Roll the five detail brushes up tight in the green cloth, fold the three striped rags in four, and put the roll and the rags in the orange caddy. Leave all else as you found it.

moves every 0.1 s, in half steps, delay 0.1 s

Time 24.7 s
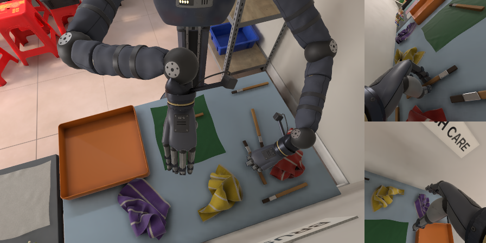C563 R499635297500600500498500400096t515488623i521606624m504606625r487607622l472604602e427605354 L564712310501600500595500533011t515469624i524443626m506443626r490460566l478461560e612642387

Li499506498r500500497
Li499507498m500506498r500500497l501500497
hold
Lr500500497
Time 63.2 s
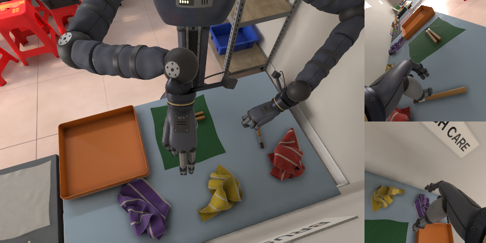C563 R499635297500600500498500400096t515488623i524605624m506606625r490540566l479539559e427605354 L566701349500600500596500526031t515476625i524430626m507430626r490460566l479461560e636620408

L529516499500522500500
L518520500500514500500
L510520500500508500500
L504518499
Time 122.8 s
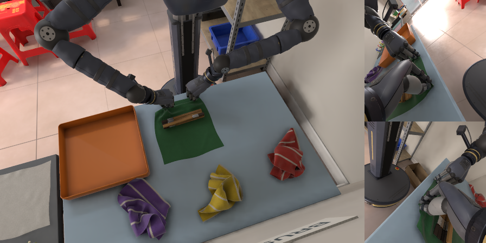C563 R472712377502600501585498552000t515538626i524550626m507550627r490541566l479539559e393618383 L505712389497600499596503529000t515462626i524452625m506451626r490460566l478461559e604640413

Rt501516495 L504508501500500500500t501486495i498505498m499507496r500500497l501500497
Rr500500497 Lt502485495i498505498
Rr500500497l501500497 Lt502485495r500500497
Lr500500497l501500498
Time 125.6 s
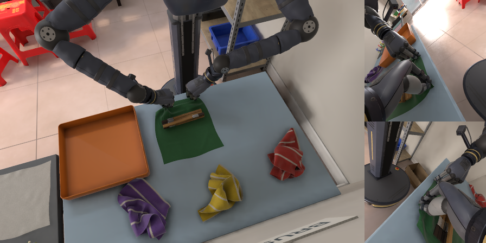C563 R473712377502600501585498552000t515538625i525549625m507550627r490543556l478542551e393618383 L505712389497600499595503530000t514462625i524453625m507452626r490457556l478458551e604641413

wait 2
R500502500 L500504498
R500498500 L500500498
R500494498500502500500 L500494498500500498500
R501486496500502502500 L501488496
R501482496500502502500 L501482496500500498500
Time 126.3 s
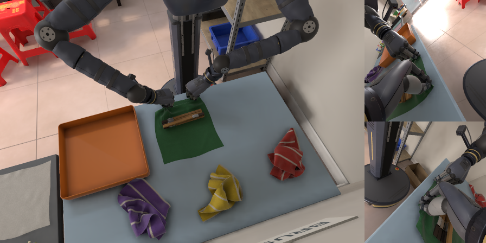C563 R473711377502600501586498551000t515539625i525549625m507550627r490543556l478542551e393618383 L505711388498600499595502530000t514461625i524453625m507452626r490457556l478458551e604640413

R501480496500504502500 L501478496503500497500
R504480493501506502500 L502478492504500499500
R505478489505506503500 L503478488506500499500
R506478485509504504500 L506480485510500502500
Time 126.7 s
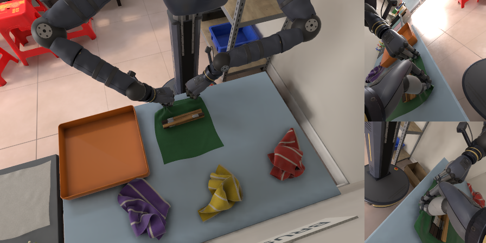C563 R473707376500600501587499549000t515539625i525549625m507550627r490543556l478542551e392616384 L505707387499600501595500530000t514461625i524453625m507452626r490457556l478458551e604637411

R506480481511506505500 L506480483512500503500
R506480481511506505500 L508480481512500503500m499506497
R504478481511506505500 L506478481511500505500
R504480482511506505500 L506480483511500505500t500499500i500497501m500497500r500501503l501501502
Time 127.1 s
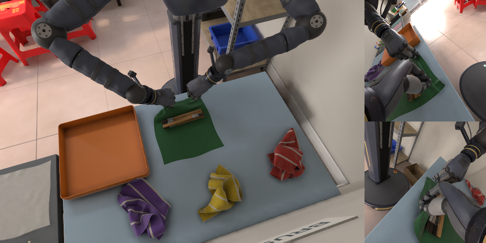C563 R474702373497600509589498545000t515539625i524549625m507550627r490543556l478542551e393615382 L507702384498600509595499530000t515458624i524453625m506453626r490457556l478458551e604632407

R506484485509504504500 L506484485510500502500r500502505l501502505
R505490489505504503500 L503488488508500502500i500498500m500498499r500502507l501502506
R501494494504502501500 L502494492t500498499l500501505
R500496498 Lt500497499i499501499m500501499r500501503e501492496
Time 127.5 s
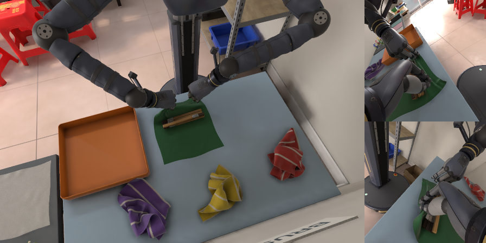C563 R475699369495599516591498542000t515539625i524549625m507550627r490543556l478542551e395614380 L507699381496599516595500530000t515458625i524450626m506450626r490459561l479460555e605628405

Lt500496498i499502499m500502499r500500501l500500501
Lr500500499l500500499
Lr500499498l500500498
Lr500500498
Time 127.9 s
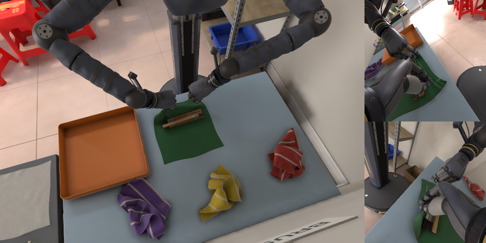C563 R475698369495598517591497542000t515539625i524549625m507550627r490543556l478542551e395614379 L508698381495599517595500530000t515458624i524450625m506450625r490459563l478461557e604627405

L501500502500496500500t500502500i500496501m500496500r499500500l501500500
L501500504500490500500t500513501i502486501m500486501r500500502l501500502
L501502506499484498500t500520501i500483501m501479501r500500502l500500503
L502502511497476497500t500518500i500484500m500482500r500500502l500500502
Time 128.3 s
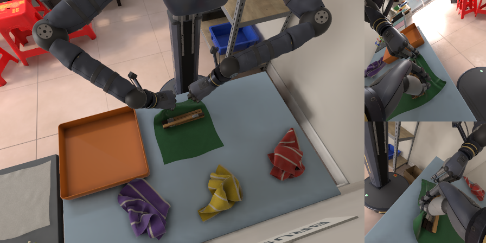C563 R475698369495598517591497542000t515539625i524549625m507550627r490543556l478542551e395614379 L508698381495599516594499534007t515464624i524442626m506442626r490459563l479461557e605628405

L501502515497470497500i499489499r500500502l500500502
L501504515497466495500
L501504515495464495500
L501502515495462495500r500501501
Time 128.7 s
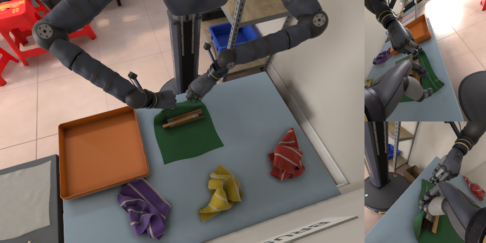C563 R475698369495598517591497542000t515539625i524549625m507550627r490543556l478542551e395614380 L508699384494599512584498555035t515478624i524428625m506428625r490459565l478461560e607633410

L501502515495464495500
L501504515495464495500
L501504513495464495500
L499504514495464495500e481538522
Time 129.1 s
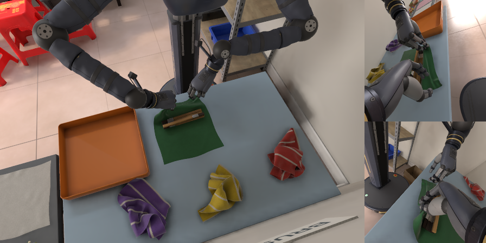C563 R475698369495598517591497542000t515539625i524549625m507550627r490543556l478542551e395614380 L508700387495600508565497576036t515478624i524428625m506428625r490460566l478461560e606643418

L499504514495464495500e477536519
L501504515495464495500e474536523
L501502515495464495500e470536522
L499504514495464495500e467536519
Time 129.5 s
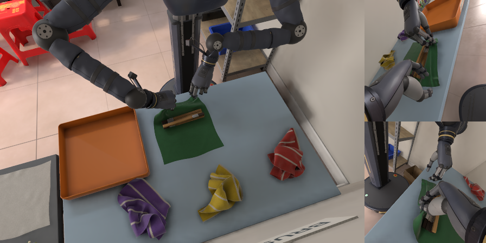C563 R475698369495598517591497542000t515539625i524549625m507550627r490543556l478542551e395614380 L508701389497600503542499591036t515478624i524428625m506428625r490460566l478461560e601652423

L498508510497464497500e463536518
L494510507497464497500e461534518
L493514504497464497500e455530516
L489518502499464498500
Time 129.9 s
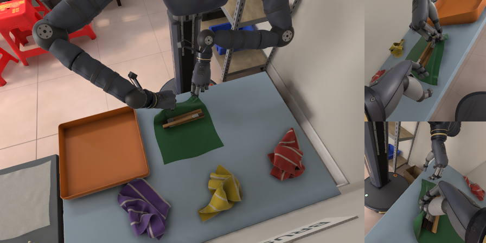C563 R475698369495598517591497542000t515539625i524549625m507550627r490543556l478542551e395615380 L508702391499600500515501599036t515478624i524428625m506428625r490460566l478461560e594659427

L490520500498470500500
L492520500498476500500
L494522499498482500500
R500500500 L496522499500490500500
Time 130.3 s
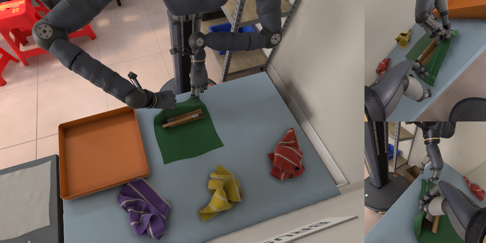C563 R475698369495598517591497542000t515539625i524549625m507550627r490543556l478542551e395614379 L506707391500600498494502600036t515478624i524428625m506428625r490460566l478461560e585665431

L499518498500496500500
L498514500
L498510500
L500506500
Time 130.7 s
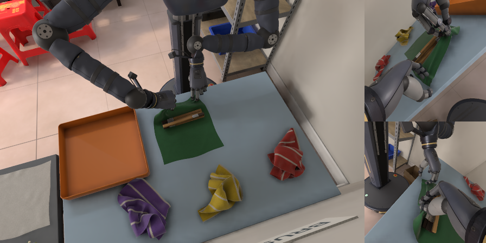C563 R475698369495598517591497542000t515539625i524549625m507550627r490543556l478542551e395614380 L505710391500600498491502600036t515478624i524428625m506428625r490460566l478461560e583666432

hold
hold
L500500500
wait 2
L500502500
hold
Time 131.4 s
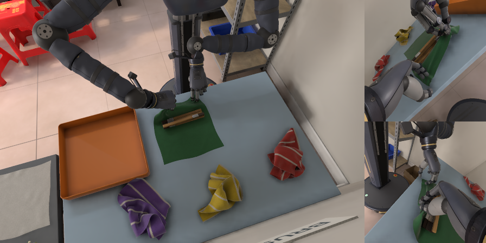C563 R475698369495598517591497542000t515539625i524549625m507550627r490543556l478542551e395614380 L505711391500600498491502600036t515478624i524428625m506428625r490460566l478461560e583666433

L500504500
L500504500
L500506500
Lt500497500i500503500m500504500
